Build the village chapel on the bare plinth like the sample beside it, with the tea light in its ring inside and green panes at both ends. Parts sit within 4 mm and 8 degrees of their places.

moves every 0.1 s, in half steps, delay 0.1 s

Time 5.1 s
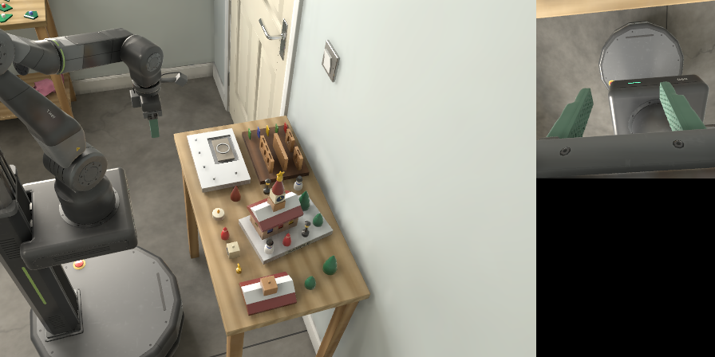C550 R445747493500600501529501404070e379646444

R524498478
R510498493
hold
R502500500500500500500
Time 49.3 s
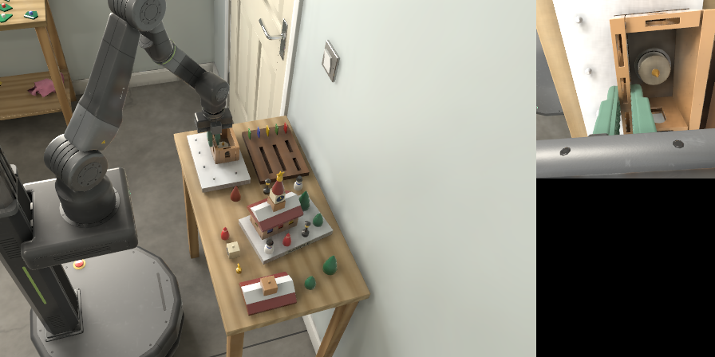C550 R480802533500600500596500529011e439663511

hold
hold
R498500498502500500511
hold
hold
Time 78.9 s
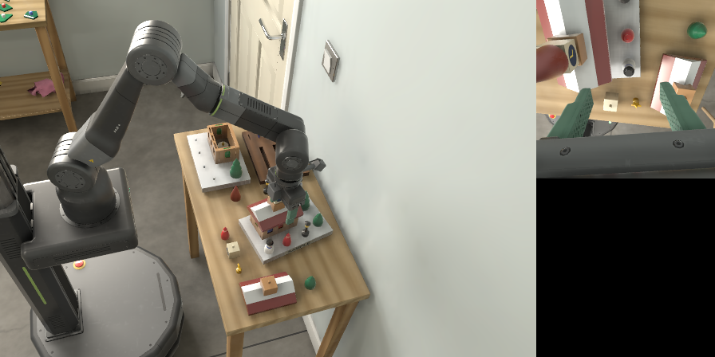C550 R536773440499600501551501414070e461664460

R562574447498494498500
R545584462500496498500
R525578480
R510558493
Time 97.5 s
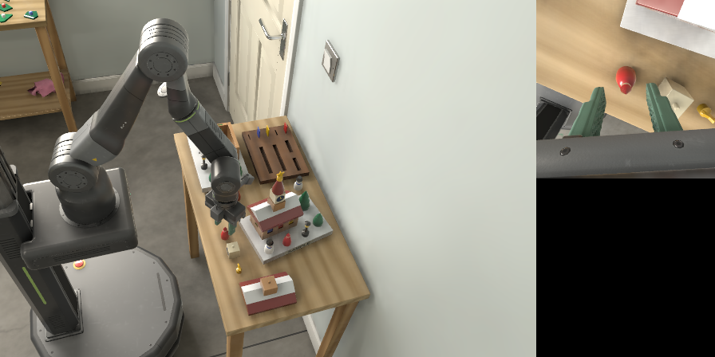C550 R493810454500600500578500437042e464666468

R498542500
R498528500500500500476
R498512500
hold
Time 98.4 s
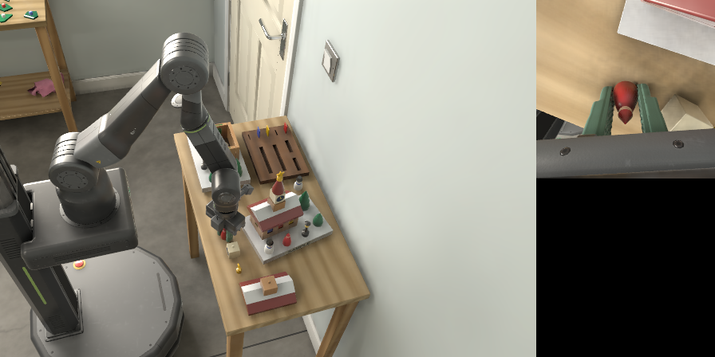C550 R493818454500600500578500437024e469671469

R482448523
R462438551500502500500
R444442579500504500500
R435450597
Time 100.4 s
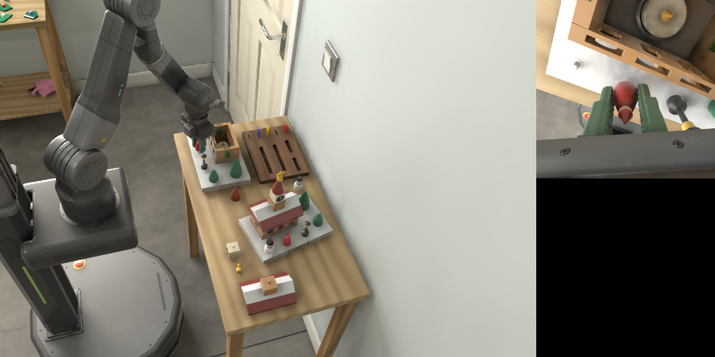C550 R468808533500600500571500430024e435664516

hold
hold
R500498496
hold
hold
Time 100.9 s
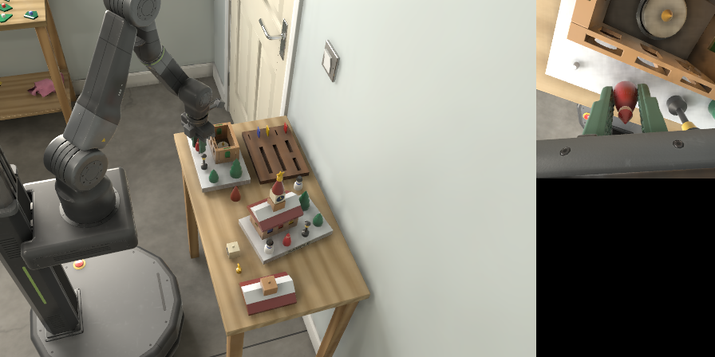C550 R468808532500600500571500430024e435664515

R500498498
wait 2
R500504498
R498508498
R498510498
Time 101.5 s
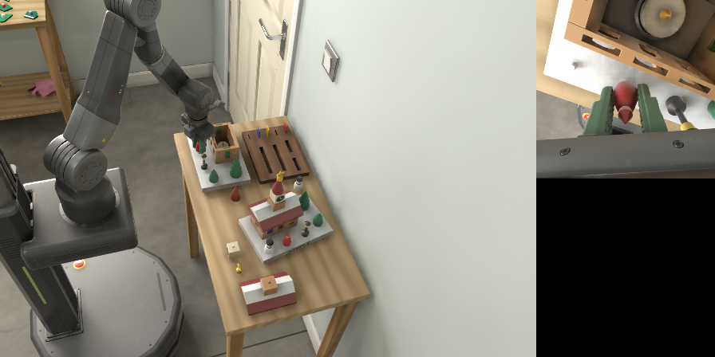C550 R468809532500600500571500430024e436665516

R498508498
R500508498
R500508498
R500510498
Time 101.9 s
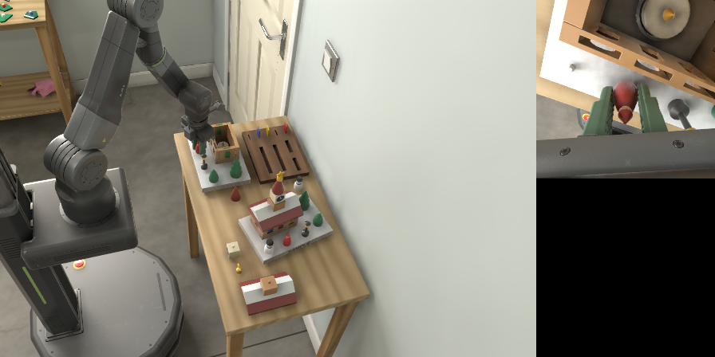C550 R468811532500600500571500430024e437666517

R498512498
hold
hold
R500498498
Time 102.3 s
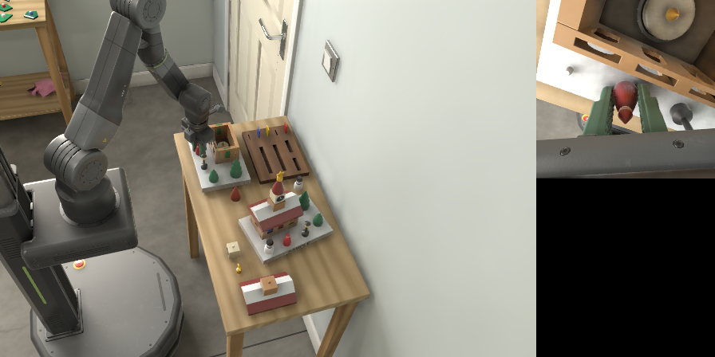C550 R468813532500600500571500430024e438668519

hold
R500500498500500500513
hold
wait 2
R500494498
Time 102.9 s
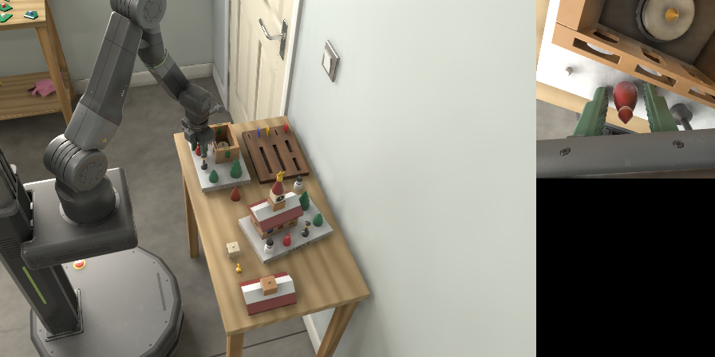C550 R468813532500600500571500430037e438668519

R498472498
R498444498
R500416498500498500500
R506400496500492500507
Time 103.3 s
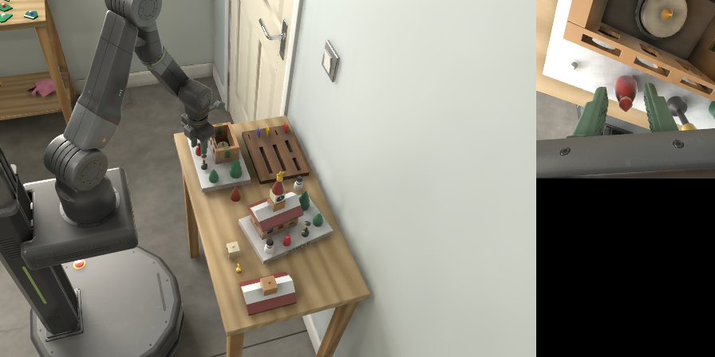C550 R468805532500600500571500430037e432660511

R525406488500478500500
R551426480500464500500
R578462472500452502500
R600494466498442500500
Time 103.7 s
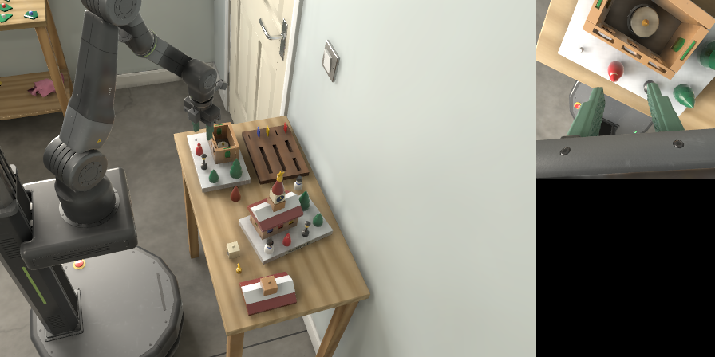C550 R476786529500600501584500446044e430654499

R607516462498434500500
R607524462500430500500
R607526462500426498500
R607526462500422498500
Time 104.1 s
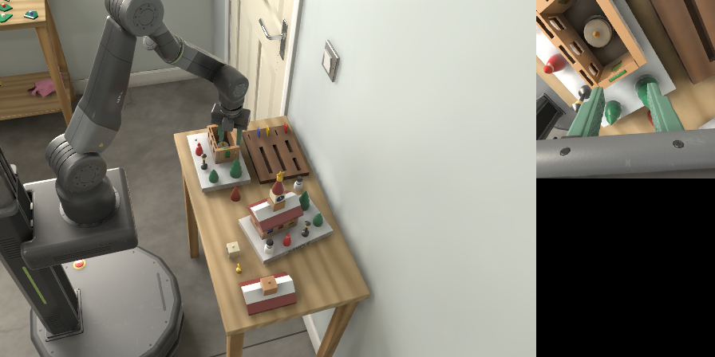C550 R500790521499600500600501493044e446662499

R605528462500424498500
R605528462500426498500
R605526462500428498500
R606526464500434500500
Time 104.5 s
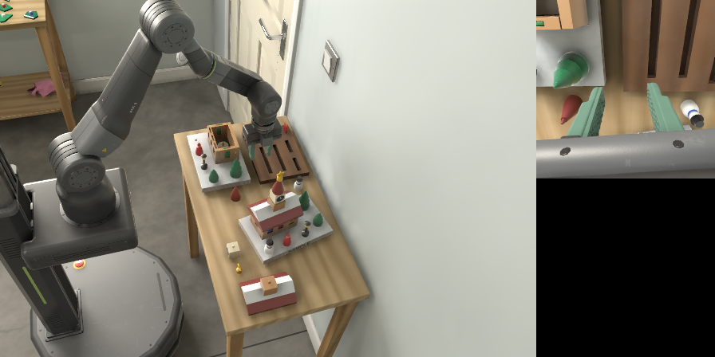C550 R524796513500600500587500549044e463672497

R602524464500444500500
R594522467500454498500
R574518472500468498500
R553514480500482498500
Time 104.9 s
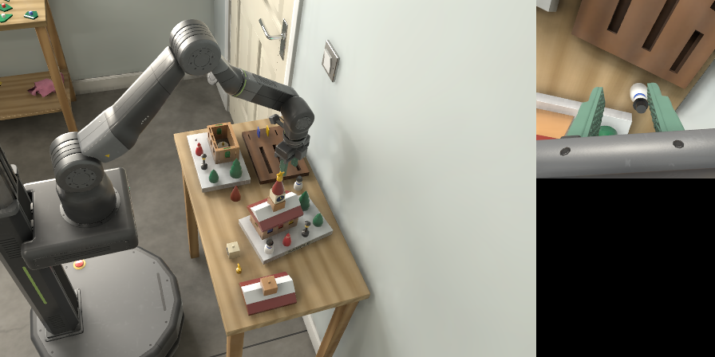C550 R545801506499600500562501579044e476685495

R527506490502492498500
hold
hold
hold
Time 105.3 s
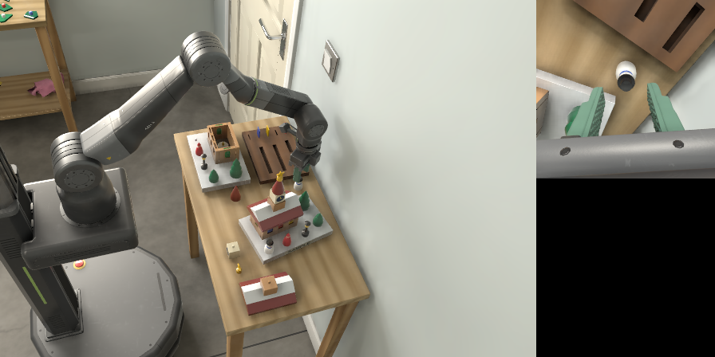C550 R551803504500600500557500582044e478687494

hold
hold
R498498500
R498498502
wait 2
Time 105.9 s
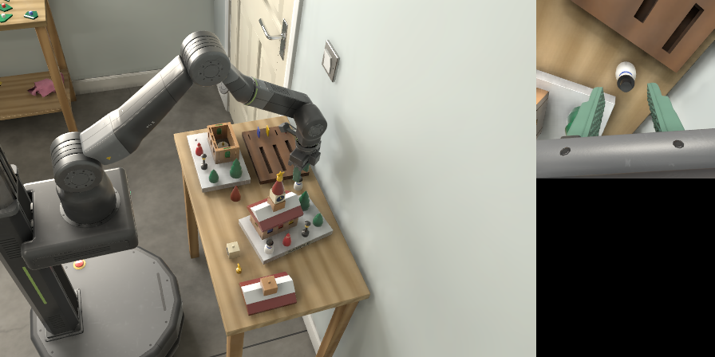C550 R551803504500600500557500582044e478687494

hold
R496522500
R496546500
R498558500
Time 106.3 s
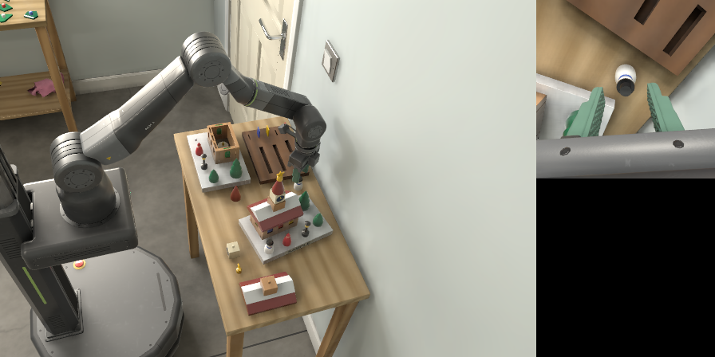C550 R550808505500600500557500582044e480690495

R498554500
R498542500
R498528500500500500476
R500512500
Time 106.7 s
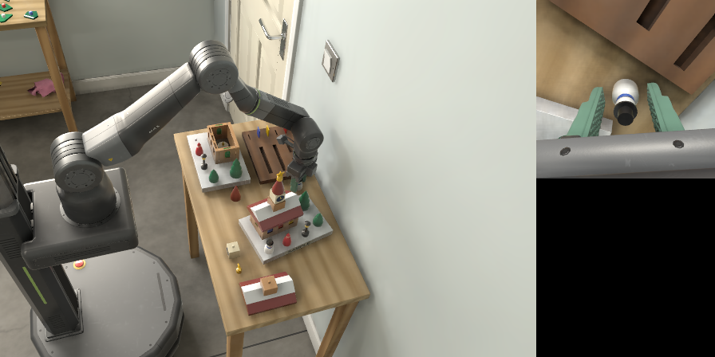C550 R550818505500600500557500582044e483695496

R498504498
hold
hold
hold
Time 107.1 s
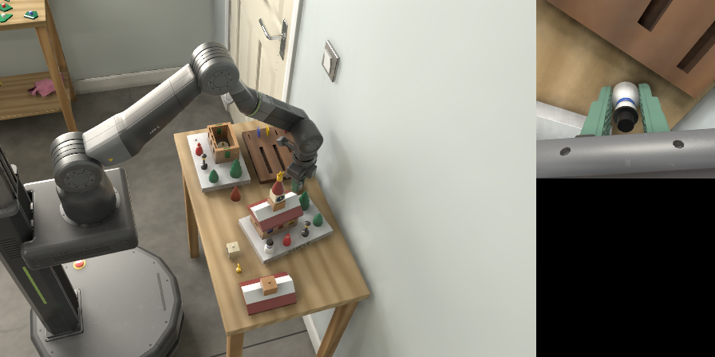C550 R550818505500600500557500582026e483696496

R498492500
R496468502500500500492
R488442505500504500500
R463422517500522500500
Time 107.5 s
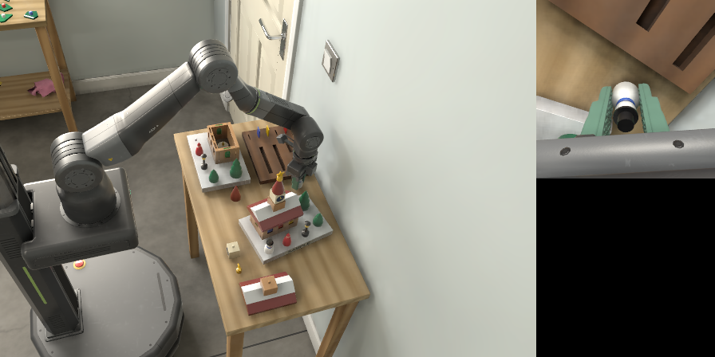C550 R549812505500600500558500581026e481691496

R434418531500546500500
R413434541498570500500
R403458546498586500500
R405472547500592500500
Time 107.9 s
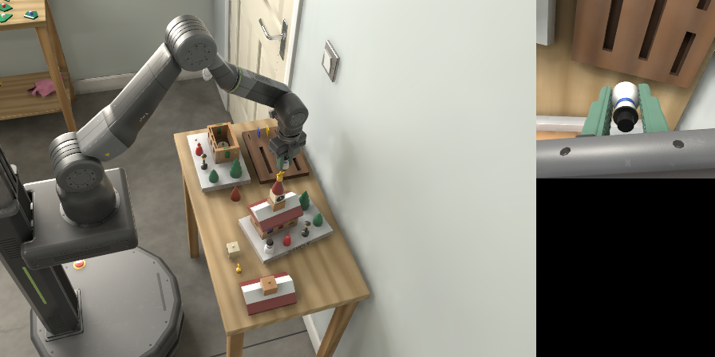C550 R532798514501600500590500544026e466676499

R409478543502594502500
R415480541502596502500
R419480538500596502500
R421482538500594500500
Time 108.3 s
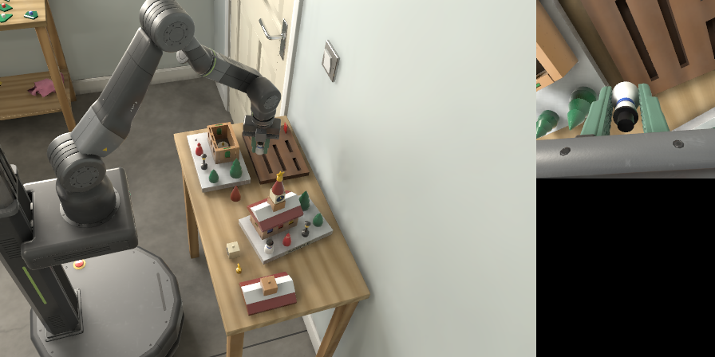C550 R515794522500600500599500483026e456669501

R423482536500594500500
R423482536500596500500
R423482536500596502500
R421482536502596502500
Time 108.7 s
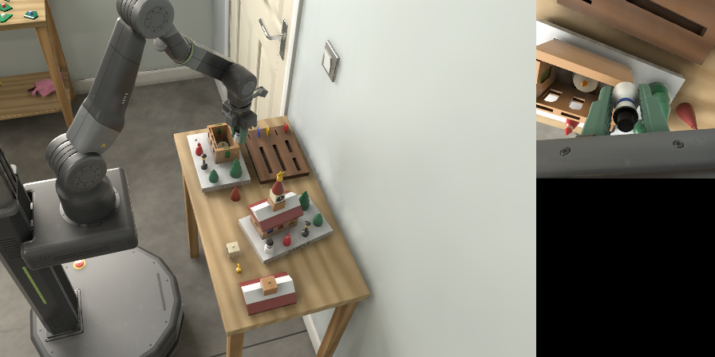C550 R498791530501600499563499422026e444663504

R421482536502596500500
R417482539500594500500
R413486541500594500500
R409502543500592500500
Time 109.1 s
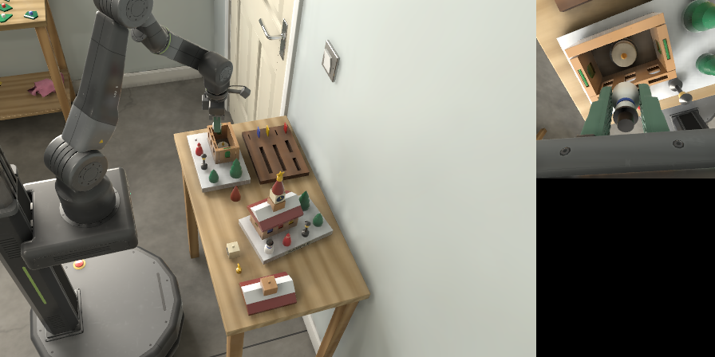C550 R480787539500600500496500400026e433658505

R413526541502588502500
R440562529502578502500
R469588512500562500500
R488584505500536500500
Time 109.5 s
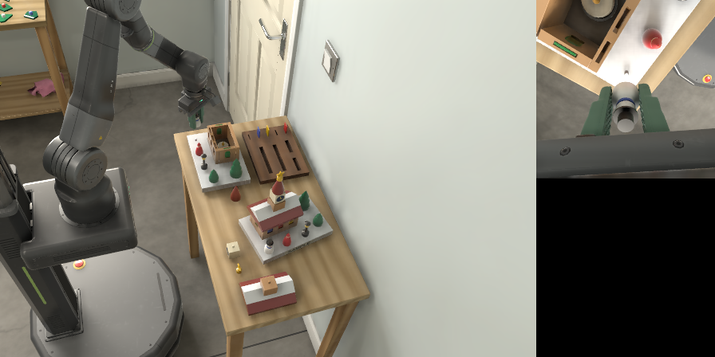C550 R464799547500600499435499424026e427662516

R496564500
R500534498
hold
hold
